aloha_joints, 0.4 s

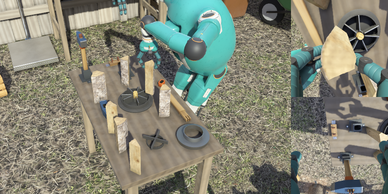R joints 107 75 -46 116 116 -112 -16, 385 -209 1113, 0 1 -100, 0 100 1, 126, tips 0 -75 146, 12 74 147, -12 74 147. L joints 100 73 -66 130 -80 91 58, 372 182 953, -2 2 -100, 93 -37 -2, 42, tips 0 29 145, 12 -31 147, -12 -30 147. Torso joints 432. Base. Camera 944 1445 1879, -31 -71 -63, -91 40 -1
[1.739, 1.281, -1.149, 2.263, -1.390, 1.595, 1.011, 0.33, 0.000, 0.029, 0.145, 0.012, -0.031, 0.147, -0.012, -0.030, 0.147, 1.871, 1.311, -0.808, 2.026, 2.032, -1.951, -0.287, 1.00, 0.000, -0.075, 0.146, 0.012, 0.074, 0.147, -0.012, 0.074, 0.147, 0.432, 0.000, 0.000, 0.000]

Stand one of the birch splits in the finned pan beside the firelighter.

[1.713, 1.213, -1.180, 2.184, -1.457, 1.585, 0.986, 0.22, 0.000, -0.006, 0.130, 0.012, -0.001, 0.137, -0.012, 0.000, 0.137, 1.871, 1.311, -0.808, 2.027, 2.033, -1.950, -0.287, 1.00, 0.000, -0.075, 0.146, 0.012, 0.074, 0.147, -0.012, 0.074, 0.147, 0.432, 0.000, 0.000, 0.000]
